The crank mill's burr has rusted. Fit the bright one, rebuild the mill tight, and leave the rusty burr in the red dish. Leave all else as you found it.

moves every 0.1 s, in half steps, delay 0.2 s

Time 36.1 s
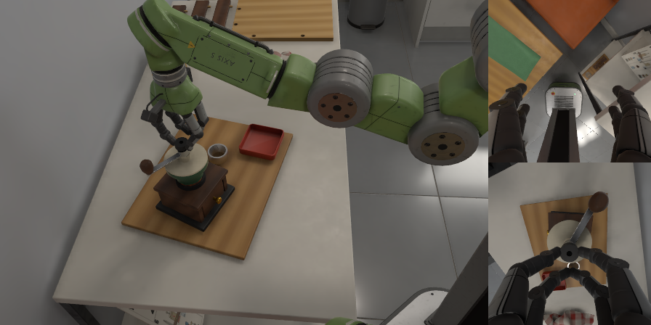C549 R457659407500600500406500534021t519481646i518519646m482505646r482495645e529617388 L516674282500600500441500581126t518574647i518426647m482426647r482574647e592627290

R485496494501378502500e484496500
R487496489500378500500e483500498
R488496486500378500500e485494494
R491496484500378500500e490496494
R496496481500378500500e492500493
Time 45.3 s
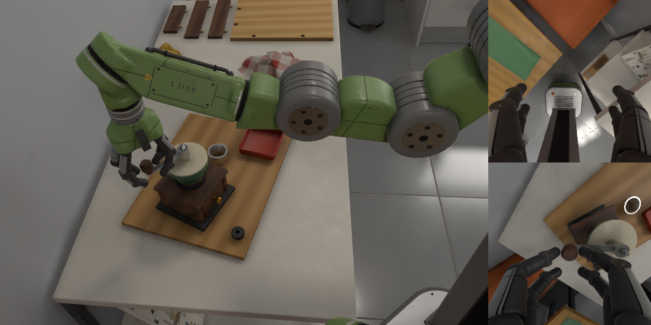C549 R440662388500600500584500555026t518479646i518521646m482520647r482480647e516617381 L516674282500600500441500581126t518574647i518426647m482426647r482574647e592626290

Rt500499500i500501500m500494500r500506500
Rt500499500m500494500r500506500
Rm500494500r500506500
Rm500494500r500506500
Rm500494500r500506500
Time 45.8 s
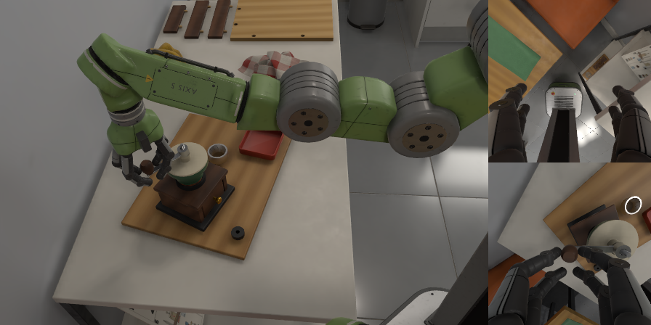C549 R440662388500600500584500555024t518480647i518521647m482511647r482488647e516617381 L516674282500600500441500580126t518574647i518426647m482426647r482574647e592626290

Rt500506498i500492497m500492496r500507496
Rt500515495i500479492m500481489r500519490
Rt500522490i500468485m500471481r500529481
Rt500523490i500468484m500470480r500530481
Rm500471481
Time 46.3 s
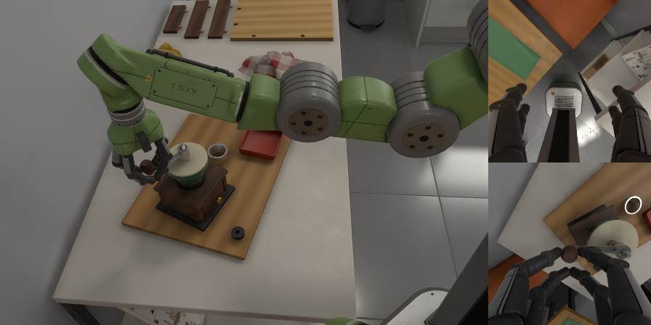C549 R441662388500600500584500555019t518483646i518518646m482505646r482494646e516617381 L516674282500600500441500581126t518574647i518426647m482426647r482574647e592626290

hold
Rt500521490
hold
R504494500499500503500
R504492500498500505500
R504488500495500507500
R504480500495500507500
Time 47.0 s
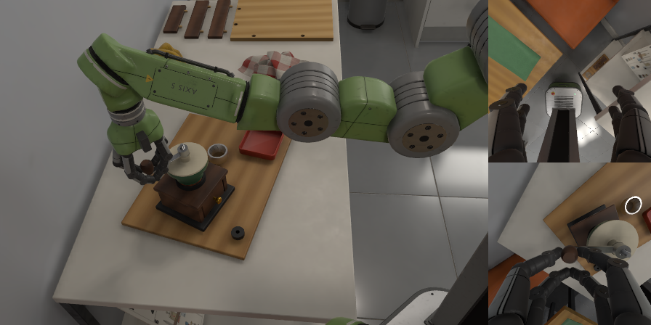C549 R440662388499600500584501555018t518484646i518518646m482505646r482495646e516617381 L516674282500600500441500580126t518574647i518426647m482426647r482574647e592626290

R504466500
R504450500499502503500
R505436497
R509438492500504500500
R516462484500512500500
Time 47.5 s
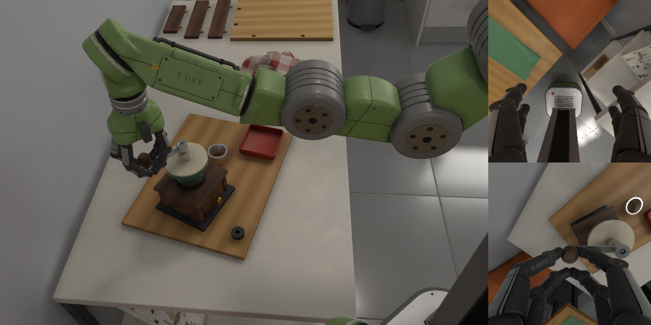C549 R441656388495600497584506555018t518484646i518518646m482505646r482495646e518616382 L516674282500600500441500581126t518574647i518426647m482426647r482574647e592626290

R525496472500522500500
R535538460500530500500e529536479 Le496502500
R540568452499536498500e538558474
R543586450499540498500
R544588448500540500500
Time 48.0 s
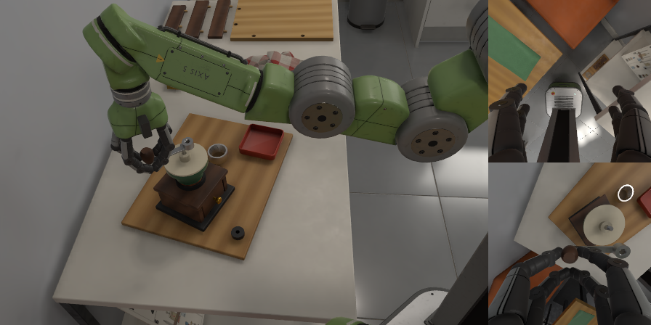C549 R445651383494600498591507542018t518484646i518518646m482505646r482495646e522615379 L516674282500600500441500580126t518574647i518426647m482426647r482574647e592626290

R544588448500540500500
R546590447500542500500
R544590448499542498500
R544588448499540498500
R543586450500538500500
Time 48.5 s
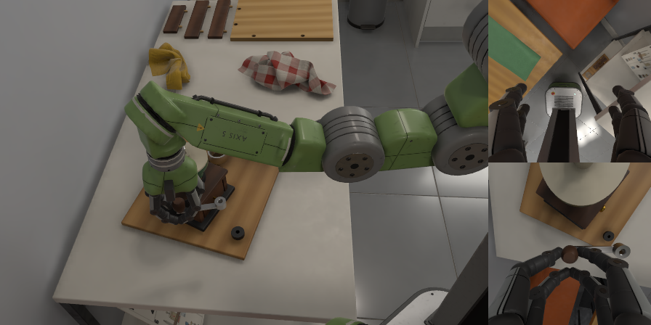C549 R455675370493600500600507507018t518484646i518518646m482505646r482495646e533636373 L516674282500600500441500580126t518574647i518426647m482426647r482574647e592627290

R539582455500536500500
R528568468500526500500
R515552482500514500500
R508536493500506500500
R505526497t500516493i500475489m500477487r500522487
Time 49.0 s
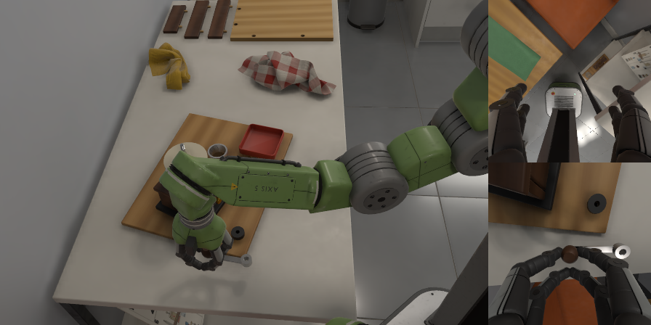C549 R465697358494600502597506475018t518484646i518518646m482505646r482495646e543651368 L516674282500600500441500580126t518574647i518426647m482426647r482574647e592627290

R503516501t500506498i500491497m500492496r500508496
R503508501t500499500i500501500m500501500r500499500
Rt500499500i500501500m500501500r500499500
Rt500498500i500501500m500501500r500499500
R502498499t500498500i500501500m500502500r500498500
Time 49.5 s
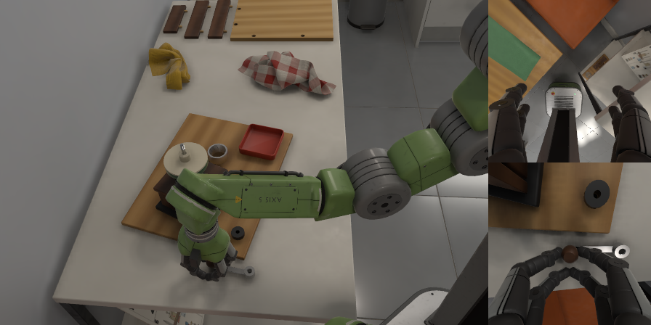C549 R465704357494600502596506473020t518483646i518519646m482506646r482494646e544654368 L516674282500600500441500581126t518574647i518426647m482426647r482574647e592627290

Rt500494500i500505500m500507500r500493500
Rt500490500i500510500m500517500r500483500
Rt500493500i500508500m500517500r500484500
Rt500497500i500504500
R504498500t500501500i500499500r500494500
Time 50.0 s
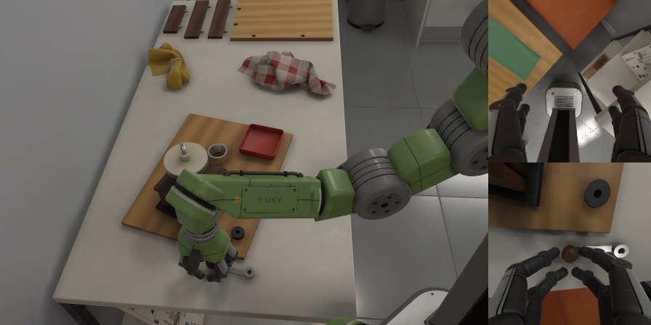C549 R465704357494600502596506473032t518476646i518524647m482513646r482486646e544654368 L516674282500600500441500580126t518574647i518426647m482426647r482574647e592627290

R504486500i500497500
R504462500
R501436506t500494500i500505500m500507500r500493500
R500418516500502500500t500488500i500512500m500513500r500487500
R494410533t500483500i500517500m500517500r500483500
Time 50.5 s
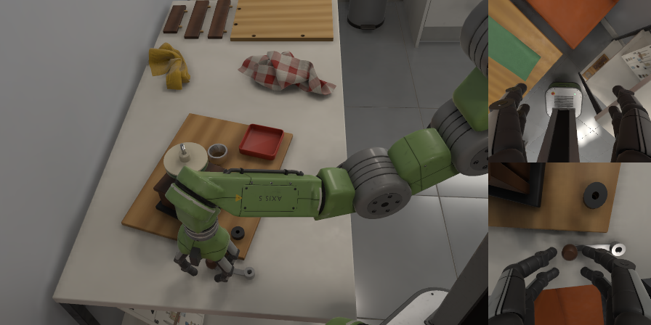C549 R466701357494600502596506473037t518474646i518527647m482525646r482474646e544653368 L516674282500600500441500580126t518574647i518426647m482426647r482574647e592627290

R489412554499504498500t500482500i500519500m500519500r500481500
R487414570498504497500t500482500i500519500m500519500r500481500
R486416577500504496500t500483500i500518500m500518500r500482500
R484416578500504496500t500489500
R486418577501506497500
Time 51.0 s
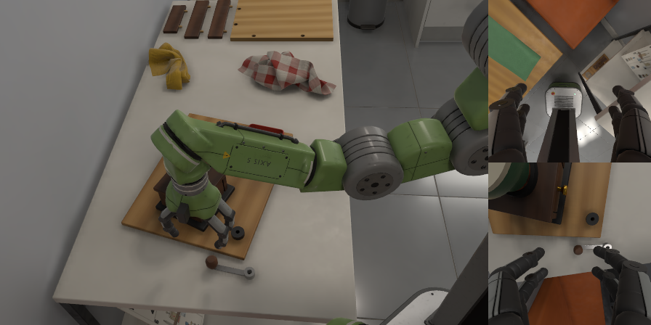C549 R463679368495600501595505470080t518452647i518547647m482547647r482453647e539642372 L516674282500600500441500580126t518574647i518426647m482426647r482574647e592627290

R485422580501506497500
R485430587501504497500
R486446584499504498500
R487466574499504498500
R491482558
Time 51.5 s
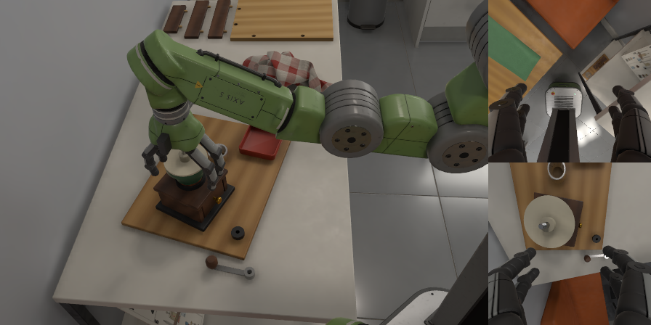C549 R458659389498600501594502466103t518441647i518559647m482559647r482441647e531624380 L516674282500600500441500580126t518574647i518426647m482426647r482574647e592627290

R495490540
R499496523
R500498509500502500500
R503498501
hold
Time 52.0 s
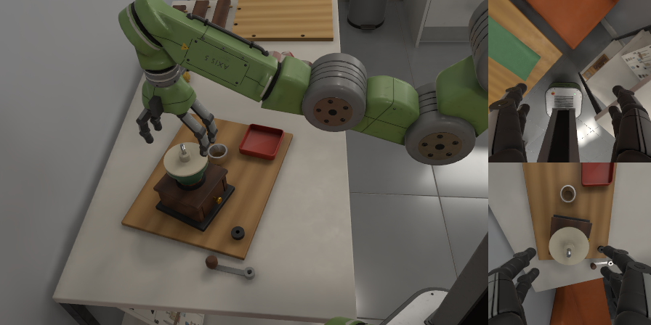C549 R455655403500600500594500465103t518441647i518559647m482559647r482441647e527618387 L516674282500600500441500581126t518574647i518426647m482426647r482574647e592627290

hold
hold
R503514501
R503534501e502522499
R504552500e508526498
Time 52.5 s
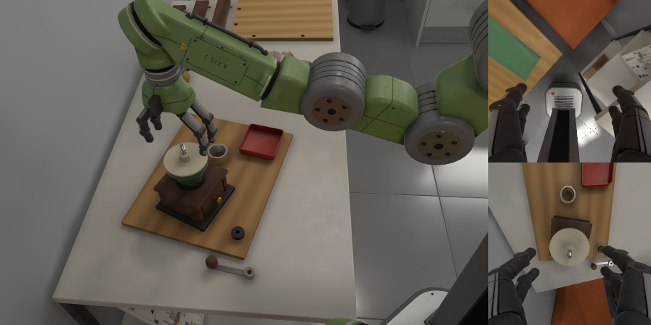C549 R455655403500600500593500464103t518441647i518559647m482559647r482441647e527618387 L516674282500600500441500580126t518574647i518426647m482426647r482574647e592627290

R504560500e510528497
R504554500e503532498 Le497498499
R503540501t500504500i500498500m500497500r500503500
R503526501t500510500i500492500m500492500r500508500
R504518500t500513500i500489500m500488500r500512500
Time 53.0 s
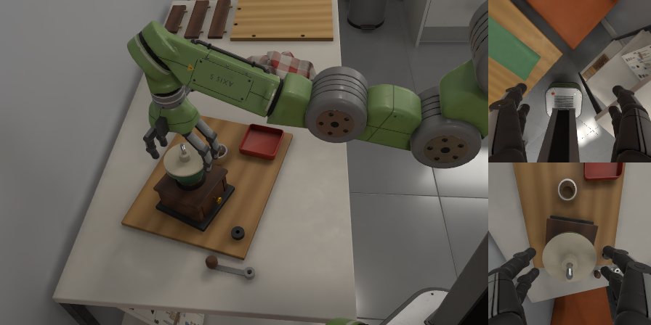C549 R455668403500600500593500464103t518441647i518559647m482559647r482441647e528625387 L516674282500600500441500581126t518574647i518426647m482426647r482574647e592627290

R503512498i500489500m500490500r500511500
R503506498t500501500m500493500
Rt500508500i500483499m500481499r500518499
Rt500518499i500470497m500468497r500530497
R503500501t500522498i500469496m500467495r500534495
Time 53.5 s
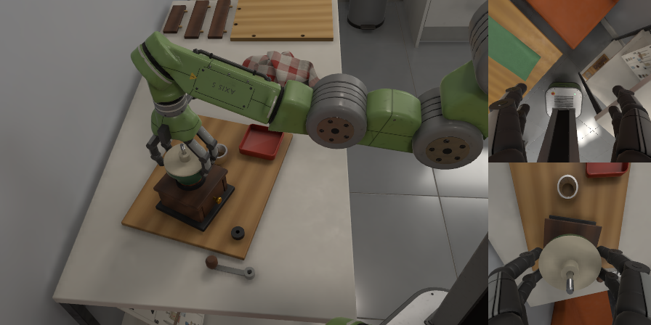C549 R455672403500600500593500464081t518451647i518549647m482549646r482451646e529628387 L516674282500600500441500581126t518574647i518426647m482426647r482574647e592627290

Rt500520498i500471497m500469496r500532496
Rt500516499i500476498m500474497r500528497
Rt500512500i500482499m500480499r500522499
Rt500508500i500487500m500485500r500517500
Rt499505500i500490500m500488500r500513500
R503496501t499504500i500492500m500490500r500511500
R503480501t499506500i500490500m500488500r500513500
R504458500t500508500i500488500m500486500r500515500
R503438498t500510500i500485499m500483499r500518499
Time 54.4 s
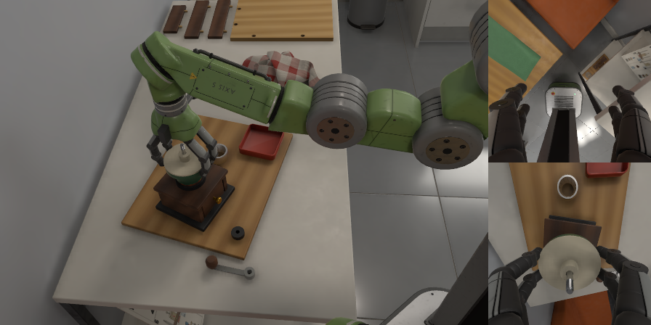C549 R455672403500600500593500464079t518452647i518547647m482547647r482452647e529628387 L516674282500600500441500580126t518574647i518426647m482426647r482574647e592627290

R503430498i500484499m500482499r500519499
R503426498
R504428500
R504430500
R503434505
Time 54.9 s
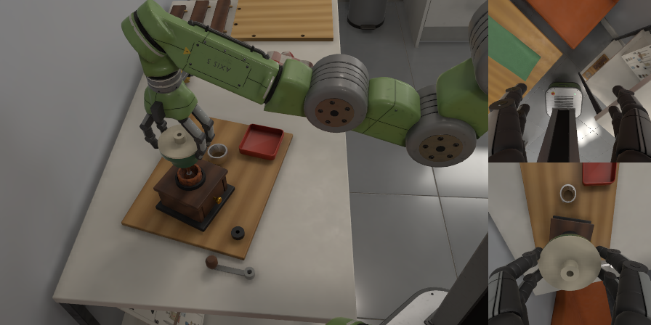C549 R455657403500600500593500464078t519453647i518547647m482547647r482452647e528619387 L516674282500600500441500580126t518574647i518426647m482426647r482574647e592627290

R507450524
R510472550
R514492577
R516510594
R516534597
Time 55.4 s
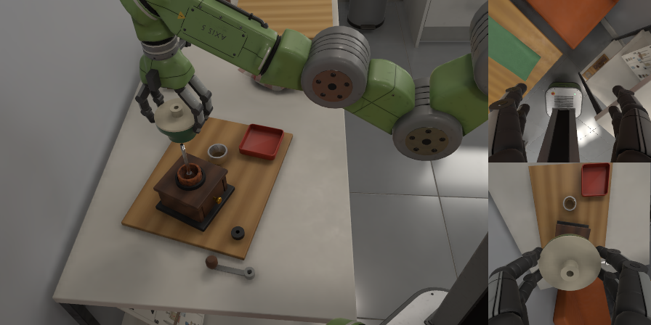C549 R456645410500600500593500464078t519453647i518547647m482547647r482452647e527608389 L516674282500600500441500580126t518574647i518426647m482426647r482574647e592627290

R515554591
R512570578
R513578571
R512584567
R512584567
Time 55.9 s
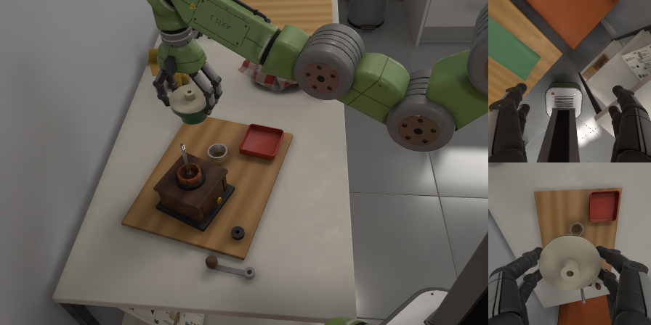C549 R459658434500600499593500464078t519453647i518547647m482547647r482452647e526613401 L516674282500600500441500580126t518574647i518426647m482426647r482574647e592627290

R512584567
R511582568
R510582563
R509576557
R507564537e499510519
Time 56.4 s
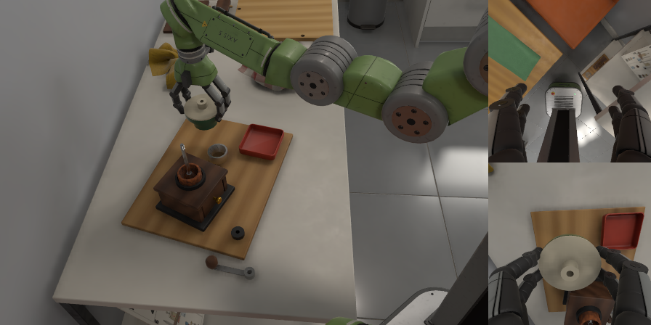C549 R461680451500600499593499464078t519453647i518547647m482547647r482452647e526625410 L516674282500600500441500580126t518574647i518426647m482426647r482574647e592627290

R505548518
R505534504
R504524500t500507500i500489500m500487500r500514500
R502512499t500502500i500496500m500496500r500505500
R502508499t500499500i500501500m500501500r500499500
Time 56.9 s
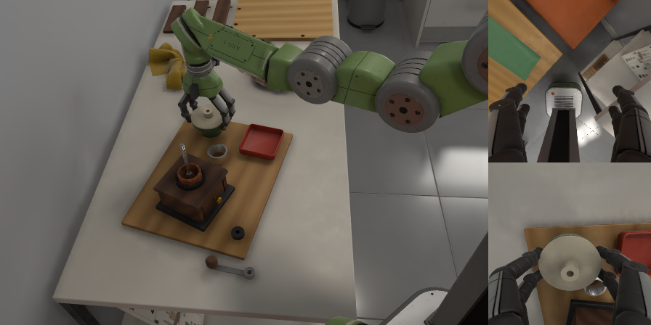C549 R462695459500600500593500464078t519453647i518547647m482547647r482452647e526628414 L516674282500600500441500581126t518574647i518426647m482426647r482574647e592626289

Rt500499500i500501500m500501500r500499500
Rt500498500i500502500m500502500r500498500
Rt500498500i500502500m500502500r500498500
R503500498t500494500i500506500m500506500r500494500
Rt500490500i500510500m500509500r500490500
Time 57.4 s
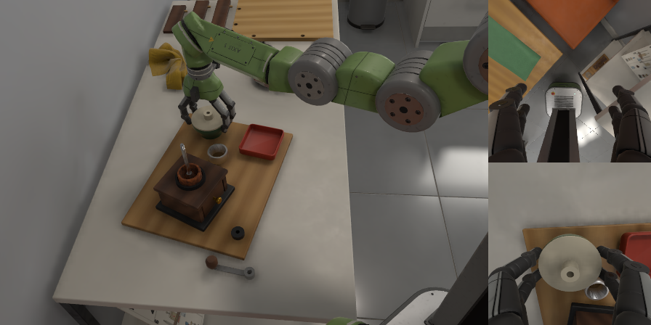C549 R462696459500600500593500464083t519451647i518549647m482549647r482450647e526629414 L516674282500600500441500581126t518574647i518426647m482426647r482574647e592626290

Rr500492500
Rm500505499
Ri500502499
R504494500
R504476500m500501500
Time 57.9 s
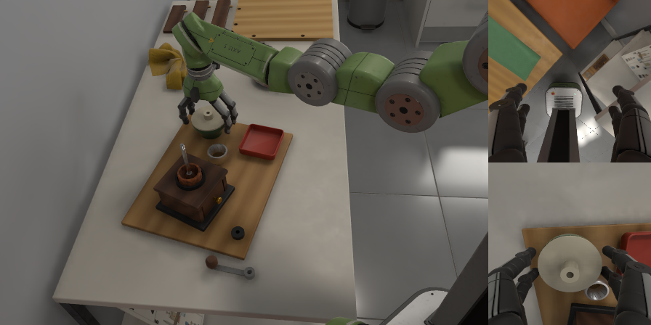C549 R462696458500600500593500464102t519441647i518559647m482558647r482441647e526629414 L516674282500600500441500580126t518574647i518426647m482426647r482574647e592626290

R502452496
R501438481
R499436462500502500500t500503499i500497500m500497500r500500499
R498438435500506500500t500508499i500492500m500492500r500506499
R494438412500508500500t500512499i500488500m500488500r500511499
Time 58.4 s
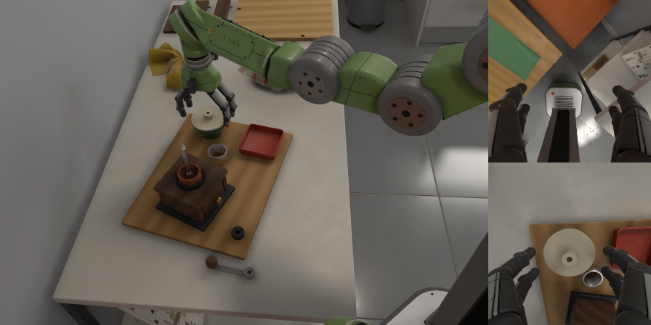C549 R461686455499600500593501463102t519441647i518559646m482559647r482441647e527627412 L516674282500600500441500580126t518574647i518426647m482426647r482574647e592626290

R491442399499508498500t500510500i500488500m500488500r500512500
R490442398499508498500i500488500m500488500r500513500
R491442399499508498500t500504500i500495500m500490500r500511500
R491440399499508498500t500504500i500495500m500495500r500505500
R491442399499510498500t500506500i500495500m500496500r500504500
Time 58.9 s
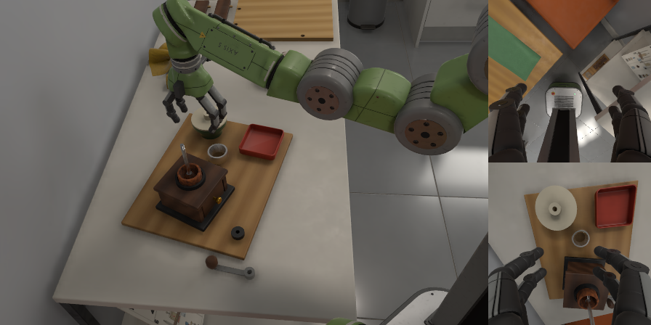C549 R459672433499600501590501457075t519453646i518544646m482544647r482455646e528626402 L516674282500600500441500580126t518574647i518426647m482426647r482574647e592626290

R491442399499510498500t500497500i500496500m500497500r500503500
R494450412497508499500t500506500i500484498m500484498r500516498e497460463 Le497502499
R496458429t500504500i500499500m500499500r500501500
R498470448500504500500t500510499i500490499m500490499r500509499
R499480466500504500500t500502500i500506501m500507501r500493501
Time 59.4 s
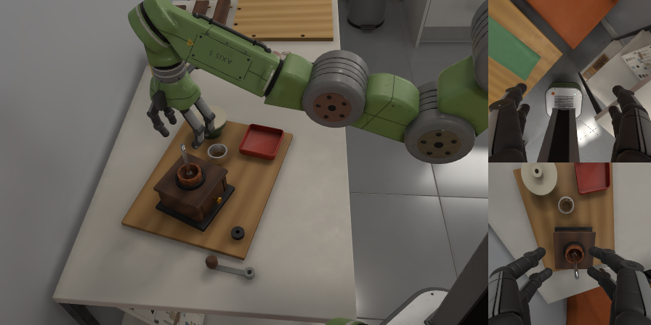C549 R456658409499600500587501451060t519458647i518534646m482533646r482467646e528619390 L516674282500600500441500580126t518574647i518426647m482426647r482574647e592627290

R500488484r500495501
hold
hold
hold
hold
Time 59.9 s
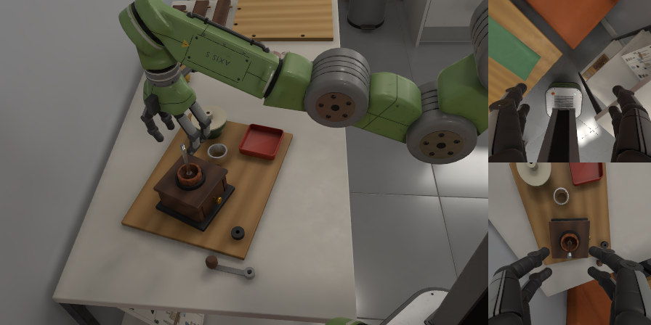C549 R455655403500600501586501449060t519462646i518538647m482538647r482462647e528616387 L516674282500600500441500581126t518574647i518426647m482426647r482574647e592627290

R503522498
R502550499
R503574501
R503580501
R503580501
R502568499
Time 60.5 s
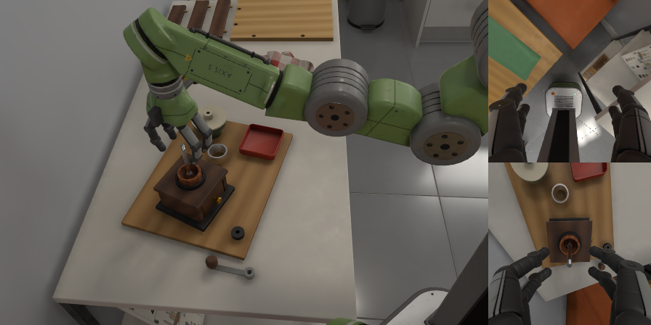C549 R455664403500600500586500449060t519462646i518538647m482538647r482462647e528622387 L516674282500600500441500580126t518574647i518426647m482426647r482574647e592627290

R503550498
R503532498t500503500i500497500m500497500r500503500
R504520500t500508500i500492500m500492500r500508500
R504510500t500512500i500488500m500488500r500512500
R504506500t500512500i500488500m500488500r500512500
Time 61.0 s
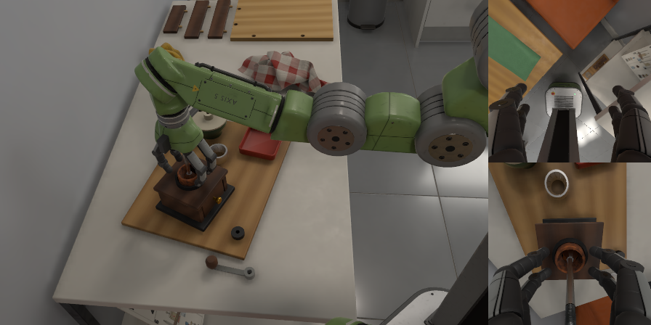C549 R455681403500600500586500449058t519463647i518537647m482537647r482463647e530633386 L516674282500600500441500580126t518574647i518426647m482426647r482574647e592627290

Rt500503499i500495499m500495499r500505499
Rt500510497i500485496m500484496r500516496
Rt500518493i500474490m500474490r500526490
Rt500520493i500473489m500472489r500528489
Rt499514496i500479493m500479493r500522493
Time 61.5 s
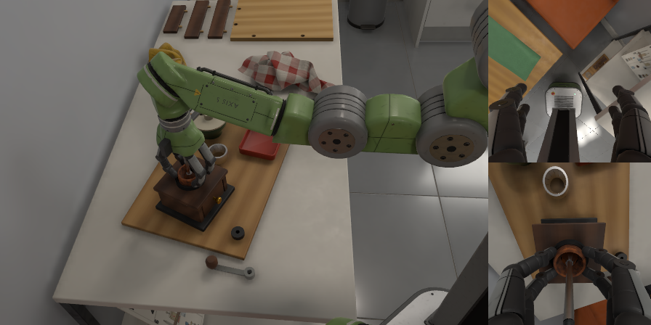C549 R455682403500600500586500449036t519474646i518526646m482526646r482474646e530634386 L516674282500600500441500580126t518574647i518426647m482426647r482574647e592627290

Rr500521493
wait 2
R503474501
R503450501
R502430499t500515495i500478493m500478493r500523492
R503422498
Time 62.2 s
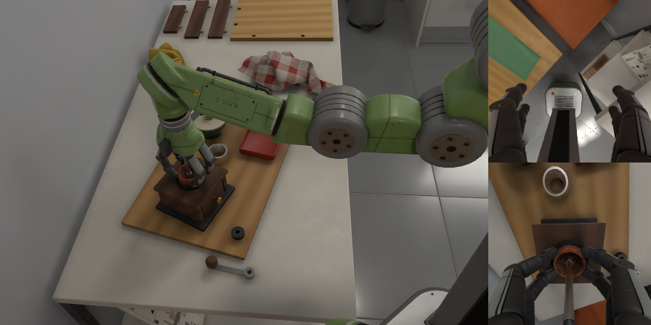C549 R455681403500600500586500449033t519476646i518524646m482525646r482475646e530633386 L516674282500600500441500580126t518574647i518426647m482426647r482574647e592627290

R503416498t500517494i500475491m500475491r500525491
R504418500t499519493i500473489m500473489r500528489
R504420500t499520492i500472488m500472488r500529488
R506424503t499519493m500472489
R518442515500498500500i500473489m500473489r500528489
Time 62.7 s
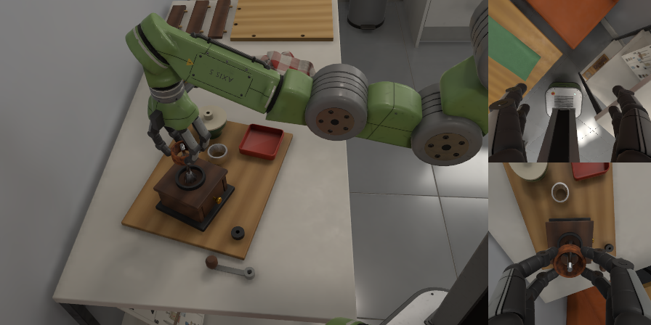C549 R455660403499600500586501449032t519476646i518524646m482524646r482475646e528619387 L516674282500600500441500580126t518574647i518426647m482426647r482574647e592627290

R533466530500496500500
R553496548499494498500
R564522560499494498500
R567546566500492500500
R565560562500492500500
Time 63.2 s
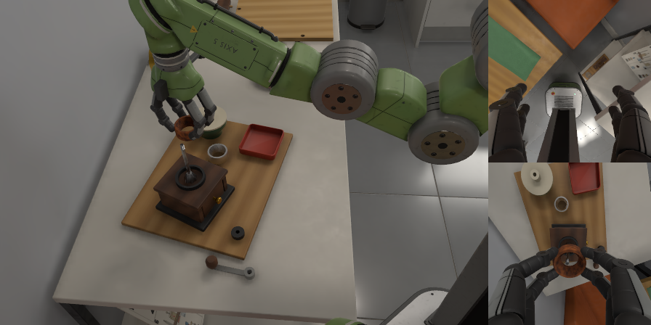C549 R461651409499600500587501451032t519476646i518524646m482524646r482475646e532613389 L516674282500600500441500580126t518574647i518426647m482426647r482574647e592627290

R563570559502492499500
R559572556502492499500
R559574556500492500500
R559572556500492500500
R560572558502492499500e534538511
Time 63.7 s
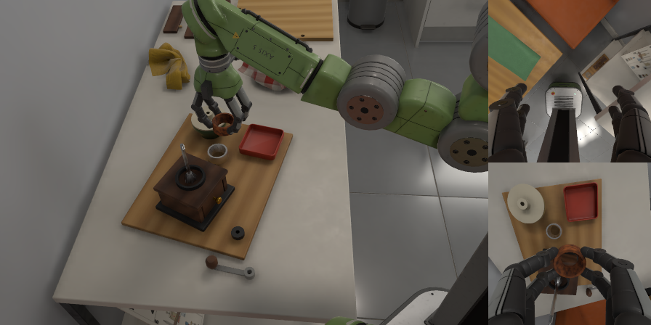C549 R477667425499600500591501458032t519476646i518524646m482524646r482476646e544626393 L516674282500600500441500580126t518574647i518426647m482426647r482574647e592627290

R557570555502492499500e531532510
R549560546500494500500
R539546536500496500500
R528530525500496500500
R521520516
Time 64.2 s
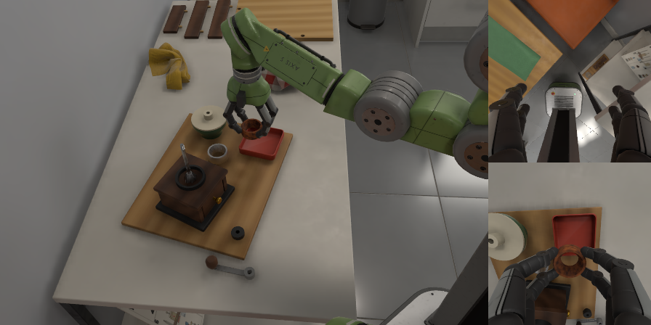C549 R491686439500600500593500464032t519476646i518524646m482524646r482476646e553636395 L516674282500600500441500581126t518574647i518426647m482426647r482574647e592627290

R511508507
R506498503503500501500
hold
hold
R503516501500498500500
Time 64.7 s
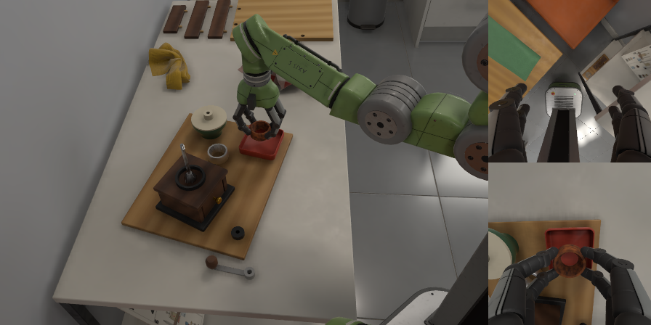C549 R495691444500600500594500466032t519476646i518524646m482524646r482476646e555638396 L516674282500600500441500580126t518574647i518426647m482426647r482574647e592627290

R505534504
R505538504
R503530501t500514495i500479493m500480493r500521493
R503520498t500505498i500493498m500493498r500507498
R503512498t500499500i500501500m500501500r500499500
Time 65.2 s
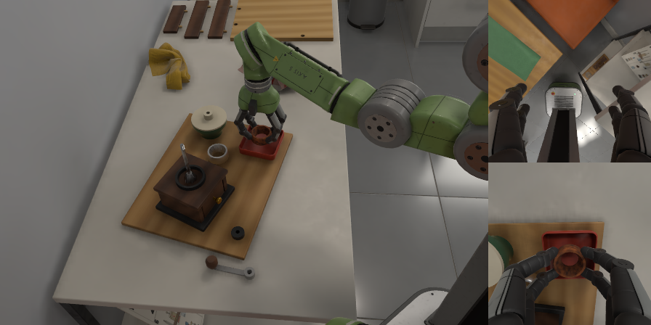C549 R495697444500600500594500466032t519476646i518524646m482524646r482476646e556641396 L516674282500600500441500580126t518574647i518426647m482426647r482574647e592627290

Rt500499500i500501500m500501500r500499500
Rt500498500i500501500m500501500r500499500
Rt500498500i500502500m500502500r500498500
Rt499496500i500505500m500504500r500496500
Rt499495500i500506500m500505500r500495500
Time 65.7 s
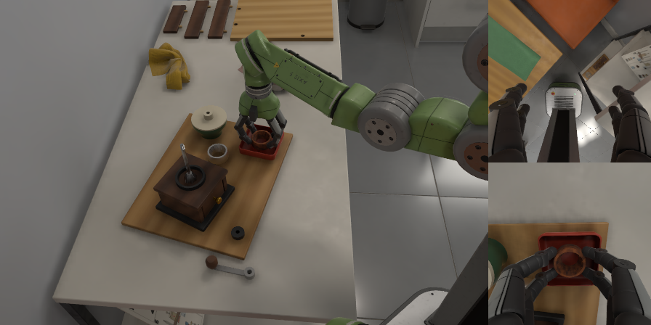C549 R495700444500600501594500466037t519473646i518527646m482527646r482473646e556642396 L516674282500600500441500580126t518574647i518426647m482426647r482574647e592627290

Ri500504500
R504494500r500498500
R504476500
R499460498t500495500i500504500m500505500r500496500
R484456493500504500500t500493500i500507500m500507500r500493500
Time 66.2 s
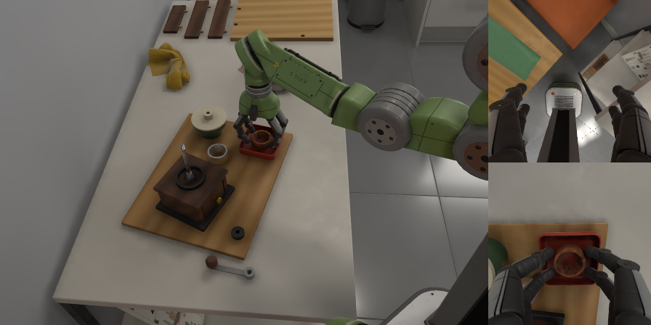C549 R495699444500600501594500467048t518468646i518532646m482532646r482468646e556642396 L516674282500600500441500580126t518574647i518426647m482426647r482574647e592627290

R467464486500508500500
R440476479500512500500
R421484471500516500500
R413486469500518500500
R419488470498516501500t500500501
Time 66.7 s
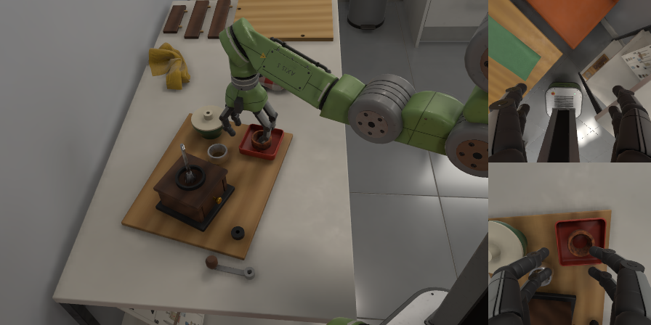C549 R486691441500600501592500460061t518462646i518538646m482538646r482462646e551638397 L517674282500600500441500580126t518574647i518426647m482426647r482574647e592627290

R436494476499512503500
R456502483501510502500
R478512489
R493514495499502503500
R502510499
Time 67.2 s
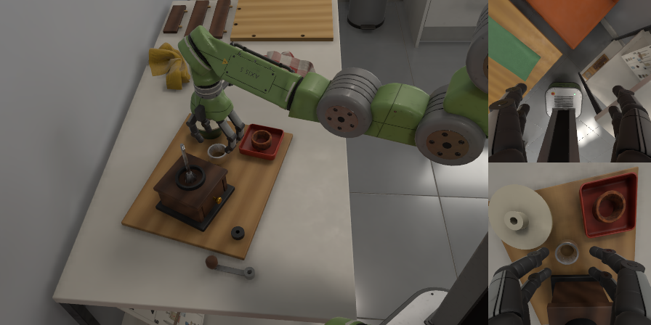C549 R468691435501600501586500449061t518461647i518539646m482539646r482461646e537635399 L516674282500600500441500581126t518574647i518426647m482426647r482574647e592627290

hold
hold
hold
hold
R503496501500474500500
R501494502500446500500
